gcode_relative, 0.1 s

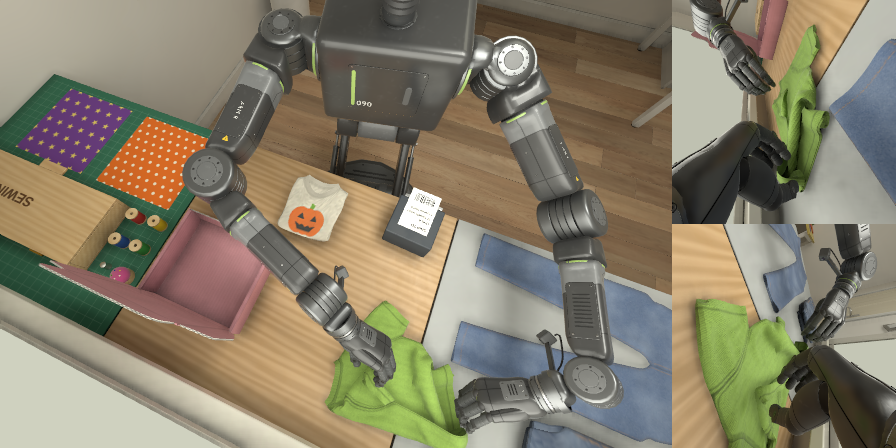R 642 65 63, 55 3 -84, 2 100 5, 28, tips 15 25 124, 21 69 125, 4 69 125, -13 69 122, -27 71 109. L 689 292 62, 59 -9 -80, 6 100 -7, 28, tips 15 -25 124, 21 -69 125, 4 -69 125, -12 -70 121, -28 -71 110. Base. Camera 613 -1 779, -36 -8 -93, -19 98 -1

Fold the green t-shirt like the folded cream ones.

T1 G91 G1 X-6.5 Y-5.5 Z6.5 A0.9 B1.1 C-3.0 S33.4
T1 M100 (thumb) 0.0 -1.3 0.0
T1 M100 (index) 0.0 1.5 0.0
T1 M100 (middle) 0.0 1.2 0.0
T1 M100 (ring) 0.0 1.9 0.0
T1 M100 (little) -0.1 1.0 0.0
T2 G91 G1 X-4.5 Y0.1 Z6.3 A-0.5 B1.3 C2.6 S33.1
T2 M100 (thumb) 0.0 1.3 0.0
T2 M100 (index) 0.0 -1.2 0.0
T2 M100 (middle) 0.0 -1.2 0.0
T2 M100 (ring) 0.0 -1.0 0.0
T2 M100 (little) 0.0 -1.2 0.0
